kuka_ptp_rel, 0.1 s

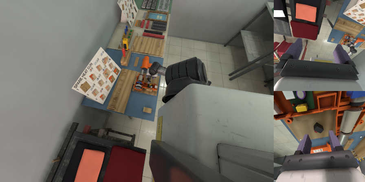R joints -44 18 35 112 32 -74 68, 122 -528 931, 10 -11 -99, 99 1 10, 54. L joints 124 32 -94 101 121 -99 70, 454 119 1521, 0 0 -100, 0 -100 0, 94. Torso joints 588. Base. Head -80 69. Camera 170 -55 1711, 6 -36 -93, -98 -17 0

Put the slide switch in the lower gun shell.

R: PTP_REL {A1 1.78, A2 -1.03, A3 1.10, A4 -0.45, A5 -0.54, A6 -2.73, A7 4.77}
L: PTP_REL {A1 0.00, A2 0.01, A3 -0.01, A4 -0.04, A5 -0.03, A6 -0.03, A7 -0.05}
